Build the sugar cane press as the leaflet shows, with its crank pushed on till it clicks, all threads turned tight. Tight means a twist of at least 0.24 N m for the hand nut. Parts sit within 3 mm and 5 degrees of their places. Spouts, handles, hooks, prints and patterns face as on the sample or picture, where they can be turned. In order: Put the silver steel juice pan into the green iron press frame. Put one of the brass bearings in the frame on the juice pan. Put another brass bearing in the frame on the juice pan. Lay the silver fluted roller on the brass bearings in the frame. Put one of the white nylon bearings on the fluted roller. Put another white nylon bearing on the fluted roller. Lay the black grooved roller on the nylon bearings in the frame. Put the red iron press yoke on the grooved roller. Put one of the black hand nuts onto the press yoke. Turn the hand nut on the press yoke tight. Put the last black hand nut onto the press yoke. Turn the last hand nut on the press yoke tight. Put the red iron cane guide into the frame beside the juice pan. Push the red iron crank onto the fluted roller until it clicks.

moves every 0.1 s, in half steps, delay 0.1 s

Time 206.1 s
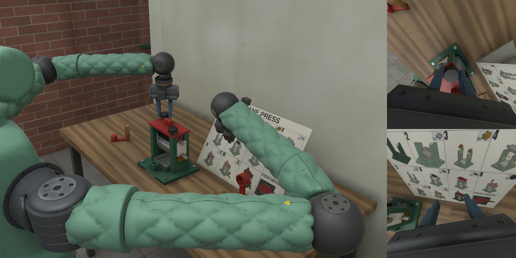C524 R541644538529582549585501448058e565611392 L473644597499600500596501472034e348600615

L496498498498606500500
L496498498498606500500e510514501
L496498498498606500500
L496498500498608500500
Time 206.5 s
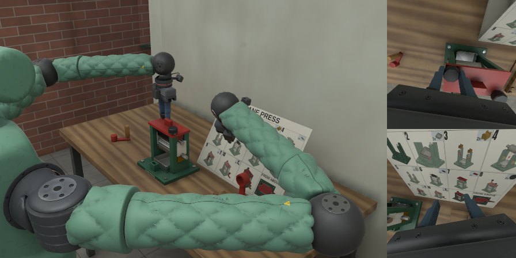C524 R541643538529582549585501448058e565611392 L473644597499600500546501411034e348602616

L496498500498606500500
L496498500498608500500
L496498500498608500500
L496498500498608500500e508514501
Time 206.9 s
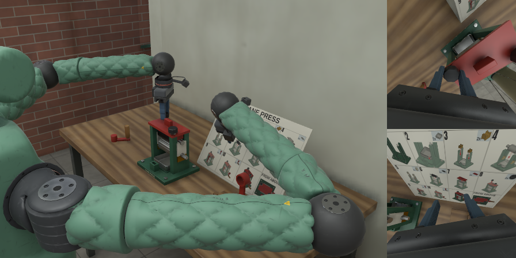C524 R541643537529582549585501448058e565611392 L473644597500600501466501406034e349605616

L496498500498608500500
L496498500498606502500
L496498500498606502500
L496498500498608502500
